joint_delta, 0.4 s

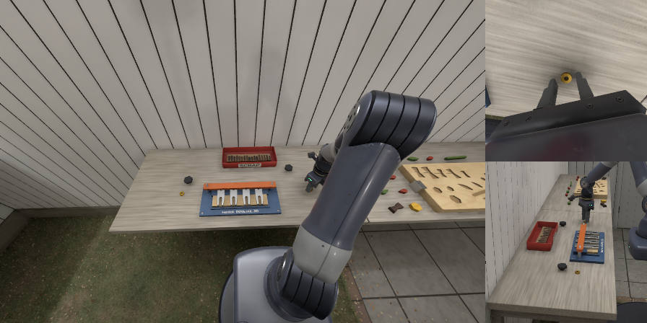R joints 28 38 99 0 43 -58, 422 -190 23, 0 0 -100, 50 -86 0, 38. Torso joints 499. Base. Camera 19 150 673, 66 -2 -75, -4 -100 0

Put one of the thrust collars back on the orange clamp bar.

R500513502500484500500
